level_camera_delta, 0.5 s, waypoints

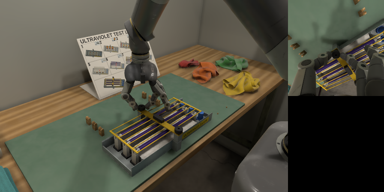R -3 453 717, 3 100 0, 99 -3 12, 24, tips 0 -25 176, 30 94 176, 0 22 178, -30 95 177. Base. Camera 565, 1 50 86, 100 -1 0

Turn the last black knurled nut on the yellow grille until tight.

R500499501500448500509t500495500i500520490m500505500r500517491 B500500500
